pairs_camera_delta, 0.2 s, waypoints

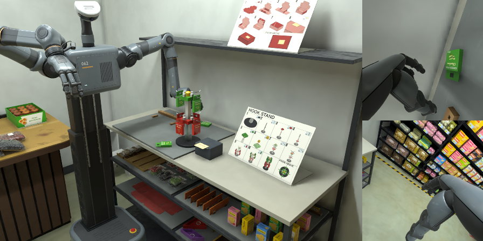R -409 -109 1120, 1 94 35, 66 26 -71, 96, tips 17 -13 122, 29 106 123, 6 107 125, -18 107 121. L 95 -79 2130, -15 57 81, -91 24 -34, 51, tips 17 0 124, 28 -92 125, 6 -44 75, -13 -40 66. Base. Camera 806, -1 -94 -35

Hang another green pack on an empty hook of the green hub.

R: position x=+0 y=+0 z=+0 | L: position x=+67 y=+40 z=+7 rotation rx=-9.0 ry=-27.7 rz=-15.6 grip=+1 thumb thumb_x=+0 thumb_y=+0 thumb_z=+0 index index_x=+0 index_y=+0 index_z=+0 middle middle_x=+0 middle_y=+0 middle_z=-1 ring ring_x=+0 ring_y=+0 ring_z=-1 | base forward=+0 left=+0 turn_left=+0.0
